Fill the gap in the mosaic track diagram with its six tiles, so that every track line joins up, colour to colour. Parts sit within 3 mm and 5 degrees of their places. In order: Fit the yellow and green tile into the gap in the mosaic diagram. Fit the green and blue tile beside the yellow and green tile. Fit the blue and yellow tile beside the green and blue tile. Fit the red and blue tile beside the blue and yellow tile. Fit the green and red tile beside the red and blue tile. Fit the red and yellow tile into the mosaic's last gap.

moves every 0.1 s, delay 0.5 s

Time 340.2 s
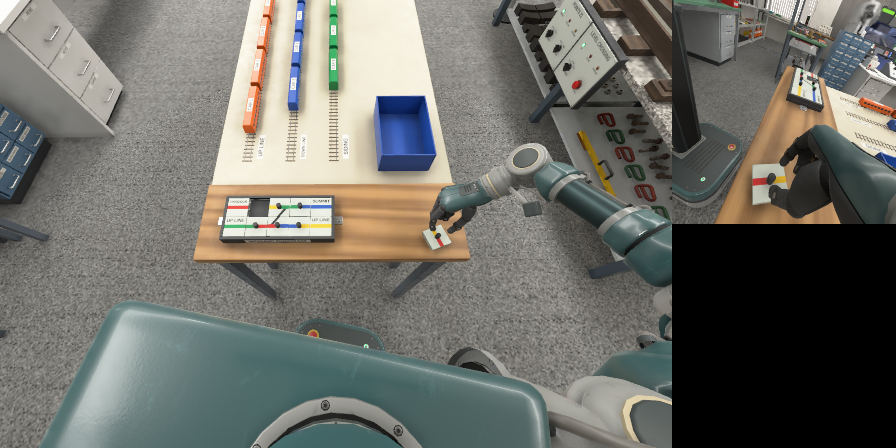C566 R564657316490595469401493512016t515525624i515569626m506544574r490540566l479539559e612581260 E511566

R499509496
R498507497
R498504498
hold
hold
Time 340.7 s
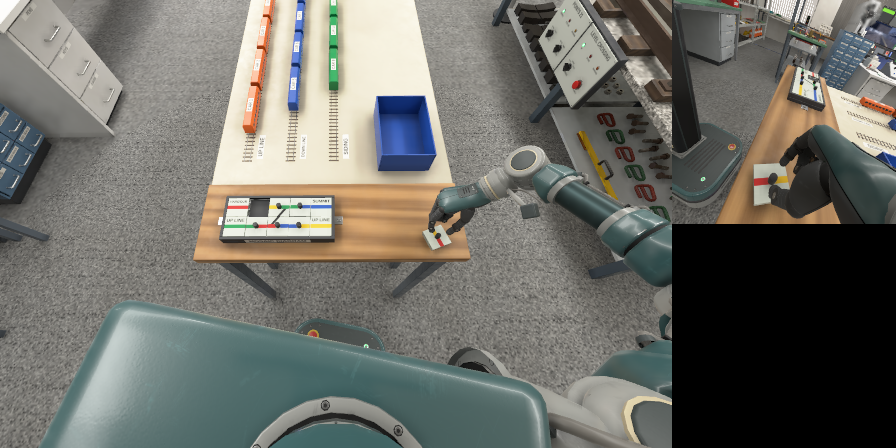C566 R564659316490595469401493512016t515525624i515569626m506544574r490540566l479539559e612581260 E511566

Rt500503500i500496500
Rt500505500i500494500
Ri500494500
Rt500504500i500494500
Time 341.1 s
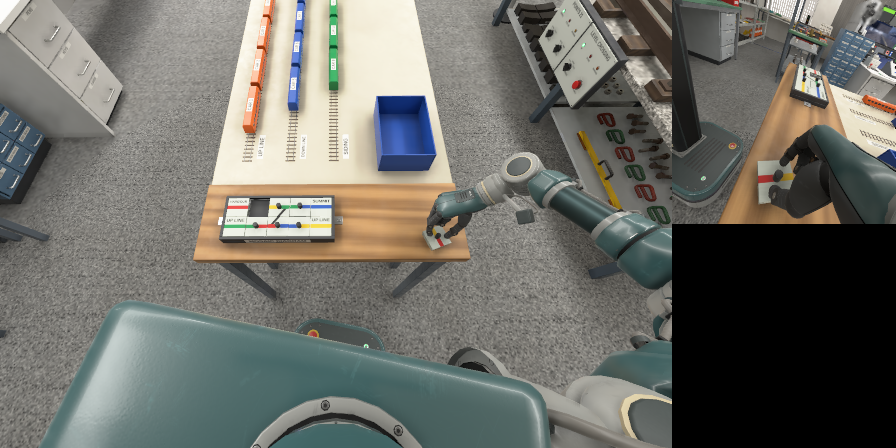C566 R564662315490595469401493512016t515525624i515569626m506544574r490540566l479539559e611583260 E511566

Rt500504500i500494500
Ri501493500
Rt500504500i501493500
Rt500501500i500497499
R499499499t500503499i500496498m500500499r500500498l500500499
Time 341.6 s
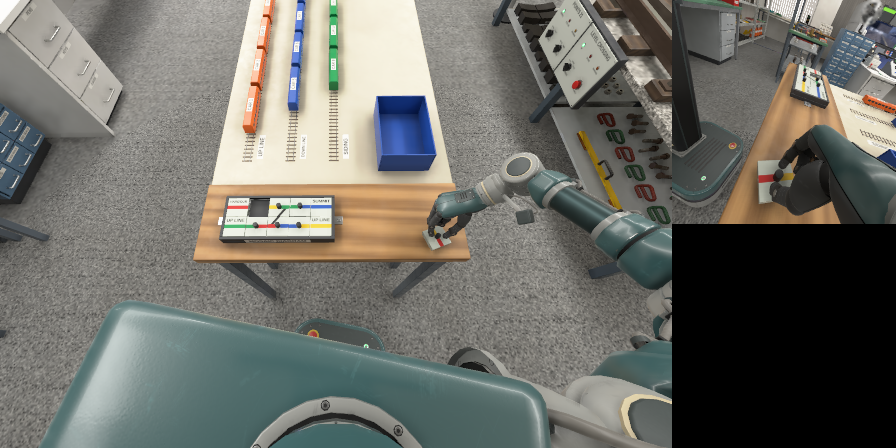C566 R564662315490595469401493512009t515529624i516563626m506544574r490540566l479539559e611583260 E511566

R499496499m500500498
R499491499m500500497r500500497l500500498
R499485499t500503499i500497499
R499481499
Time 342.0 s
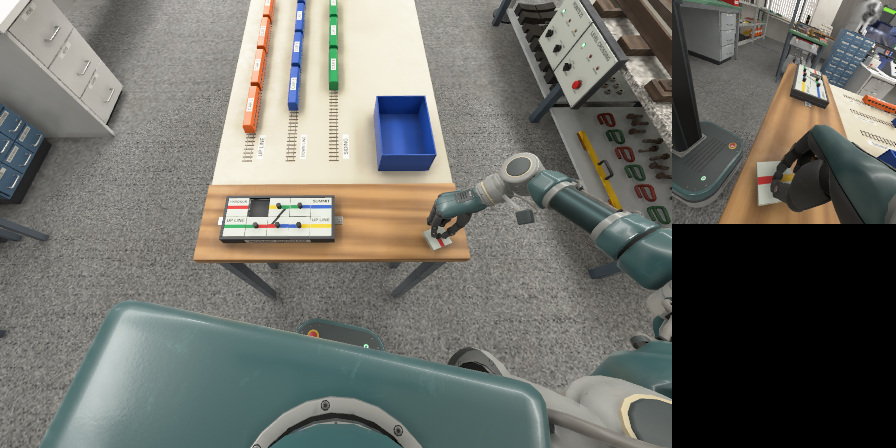C566 R564662315490595469401493512003t515532625i516557627m506544574r490540566l479539559e612583260 E511566

R499482500
R499486500
R499492499
hold
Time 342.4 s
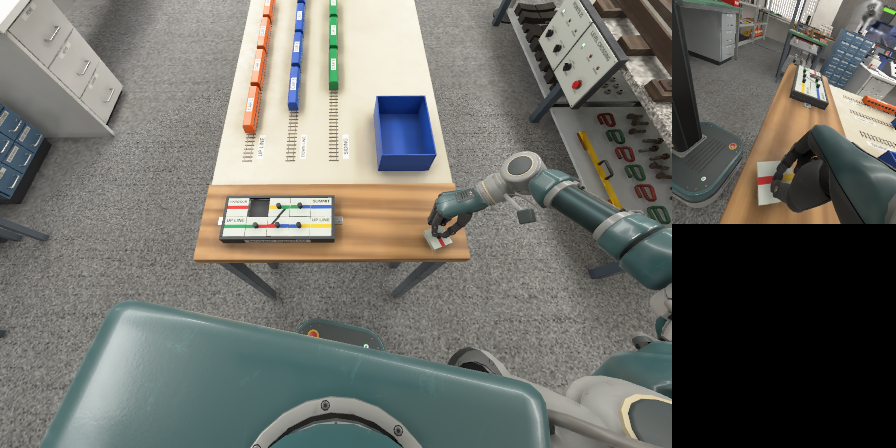C566 R564660315490595469401493512003t515532624i516557626m506544572r490540564l479539558e612582259 E511566

hold
hold
R494495500
R489490501500501500500
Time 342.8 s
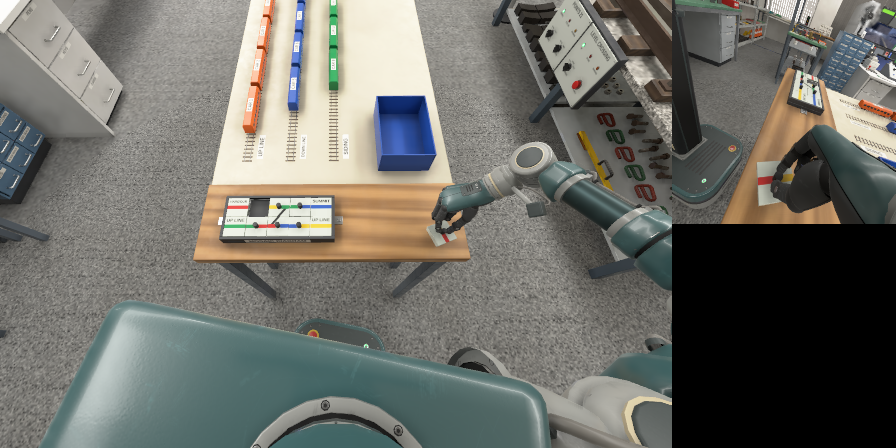C566 R564653315490595469401493512003t515532624i516557626m506544571r490540563l479539557e614579258 E511566

R480484503500505500500
R470480504500510500500e503492499
R458484506501519500500e503493498
R449490507501527499500
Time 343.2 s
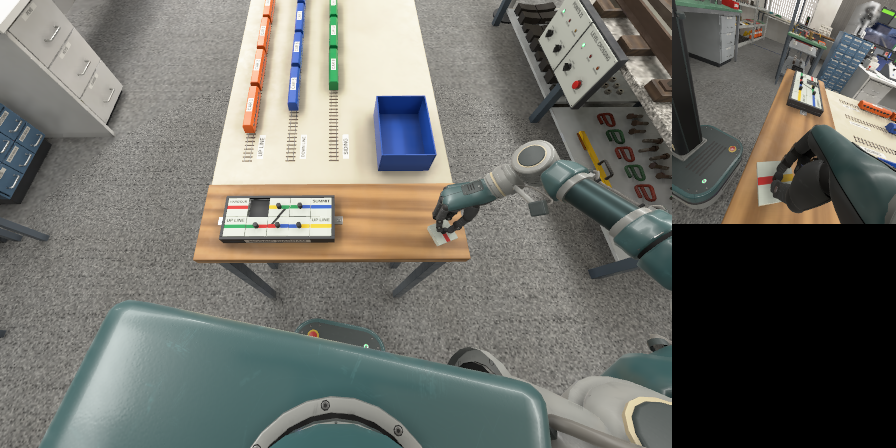C566 R564653315490595469401493512003t515532624i516557626m506544571r490540563l479539557e614579258 E511566

R446495507500529499500
R447498508500529500500
R451500507500527501500
R456499506500523501500
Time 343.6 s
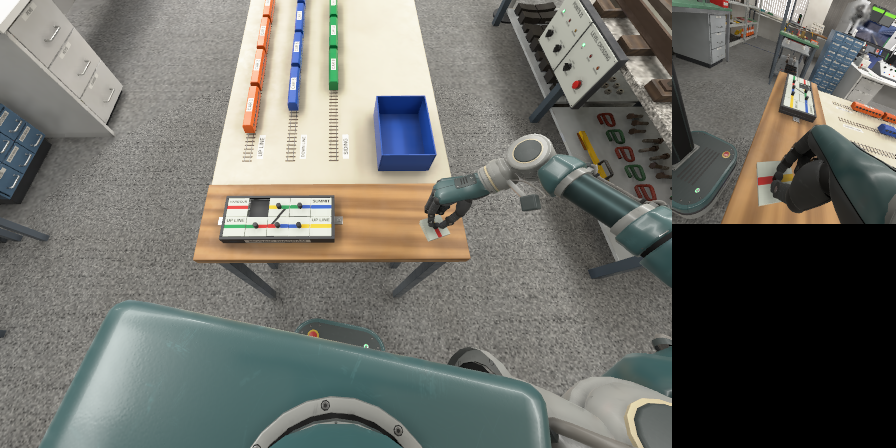C566 R556647316488595470402493520003t515532624i516557626m506544571r490540563l479539557e614577258 E511566

R459499505500521500500
R458499505500522500500e484525511
R456500505500523500500
R454500506500525500500t501503499i500498499m500500499l500500499
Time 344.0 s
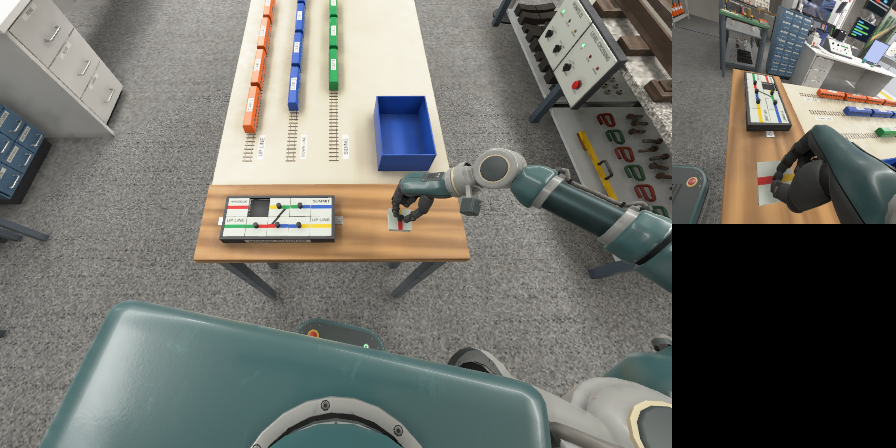C566 R534644320478595477418495557003t515532624i516557626m506544571r490540563l479539557e614577259 E511566

R449500507500528499500
R444500508500531499500
R442500509500532500500e431550519
R442500509500532500500e422542519
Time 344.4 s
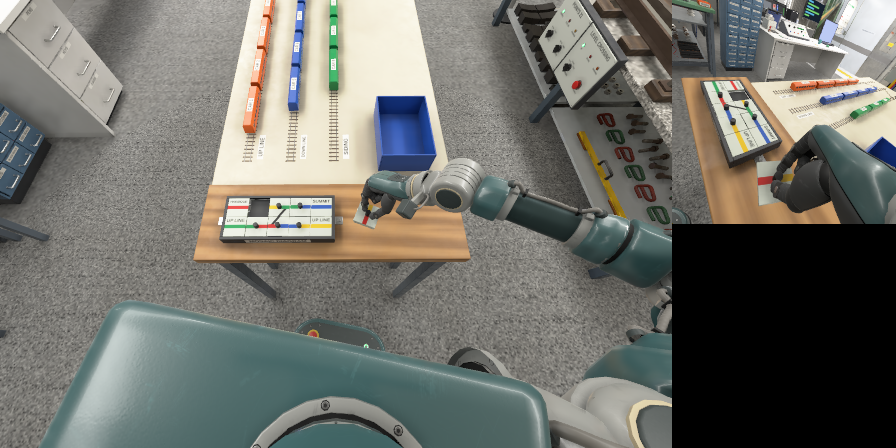C566 R515644323472595485441496581003t515532624i516557626m506544571r490540563l479539557e610583264 E511566

R442501508500532499500e414534517
R441501507500532499500e410524513
R441502507499530499500e411511511
R445506506499525499500e424494517
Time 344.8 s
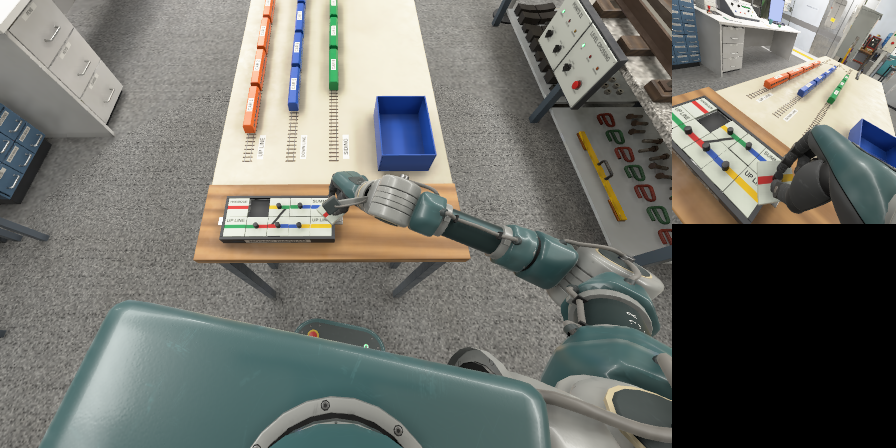C566 R493644326468595496478496597003t515532624i516557625m506544570r490540563l478539556e591604271 E511566

R456514505500515499500e449484521
R470519505500507500500e470485516
R484518503e484493507
R493512500e493499501
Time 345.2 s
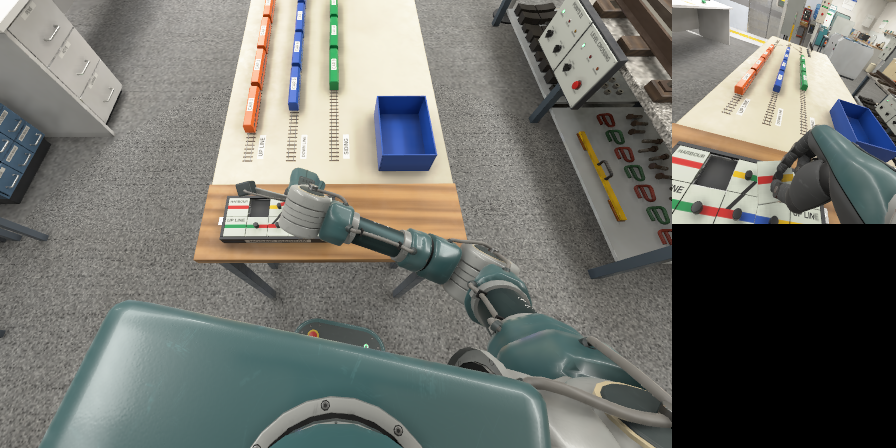C566 R469644331470595511525497597003t515532624i516557625m506544570r490540563l478539556e555619277 E511566

R498506499
R499502499
hold
hold
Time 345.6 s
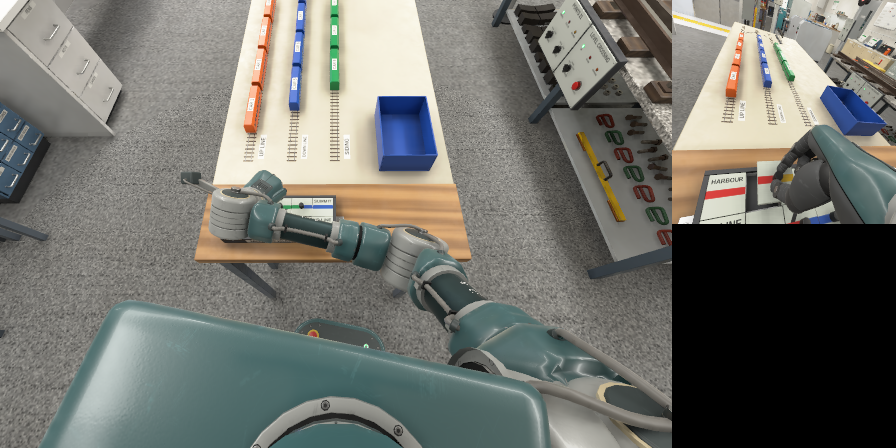C566 R450650334474595517549497587003t515532624i516557625m506544570r490540563l478539556e532615284 E511566

hold
hold
hold
R501500499
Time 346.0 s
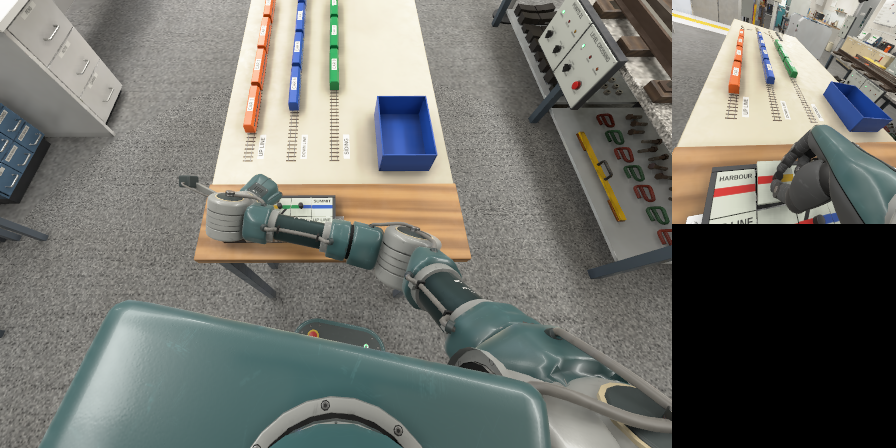C566 R448653334474595517549498587003t515532624i516557625m506544570r490540563l478539556e530615284 E511566

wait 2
R500502499499499498500
R499505499497498496500
R499506500496498496500
R499505500497499496500
R500504499498500497500
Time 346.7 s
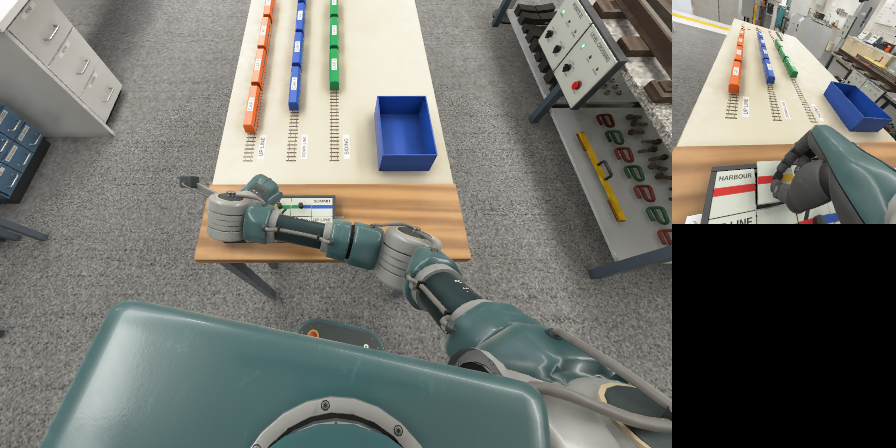C566 R448653334474595517549498587003t515532624i516557625m506544570r490540563l478539556e530615284 E511566

R499502499
R498501501
R497501503
R499503501502500502500
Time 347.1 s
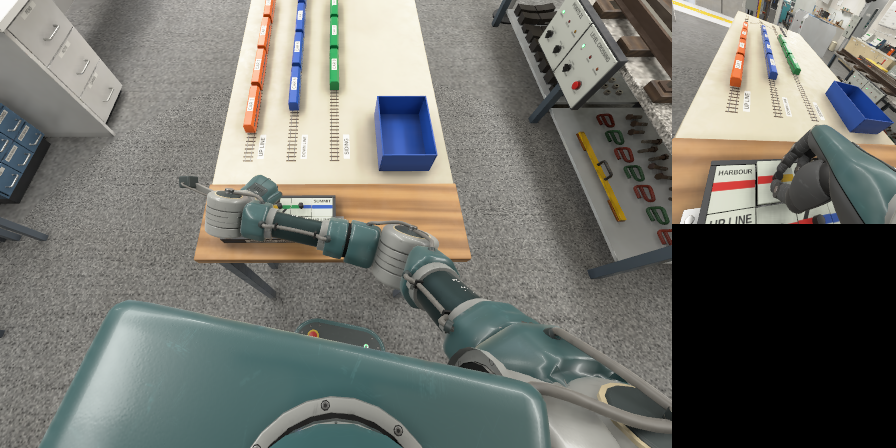C566 R448655334478597513547499589003t515532624i516557625m506544570r490540563l478539556e528614285 E511566

R501504498504500504500
R503506496504500504500
R503505496503500503500
R502503497502500502500
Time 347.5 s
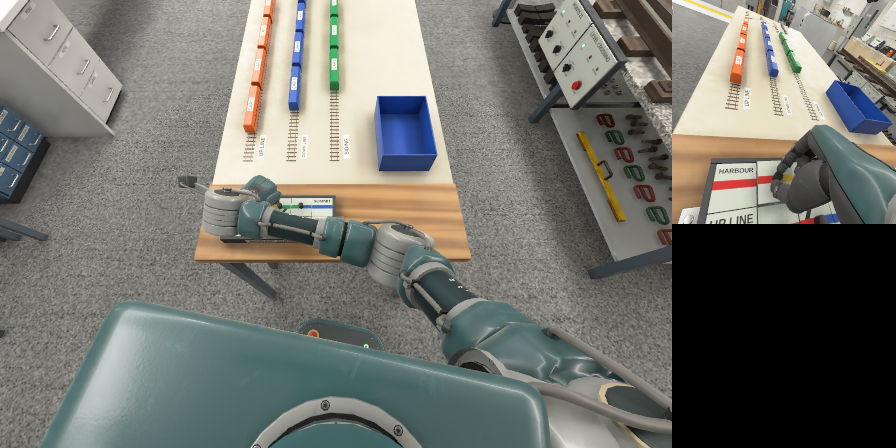C566 R448657335480597511547499588003t515532624i516557625m506544570r490540563l478539556e527614285 E511566

hold
hold
Rt500502500i500499500
R500499499t500499500i500499500
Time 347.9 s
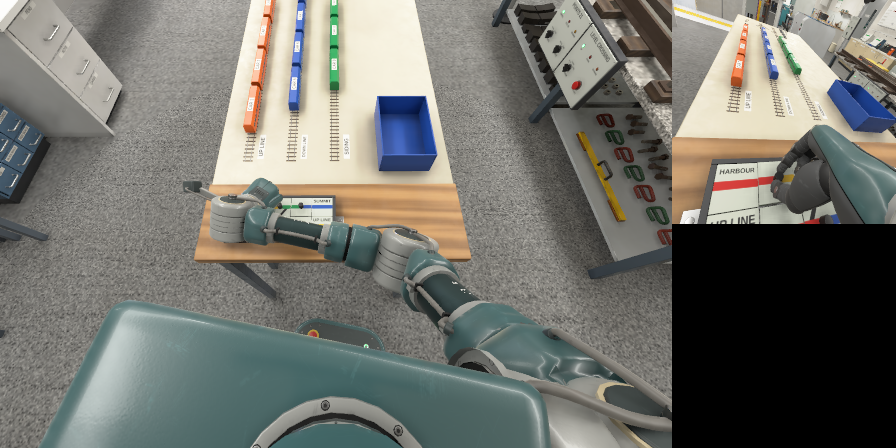C566 R448659334475596516547498588003t515532624i516557625m506544570r490540563l478539556e529615284 E511566

Ri500501500
R500498500t500498500i500502500
R500496499t500498500i500503500
R500493499t500497500i499503500
R500487499t500492500i499511500m500500502r500500501l500500501
R501480499t500491500i499513500r500500502l500500502e501493508
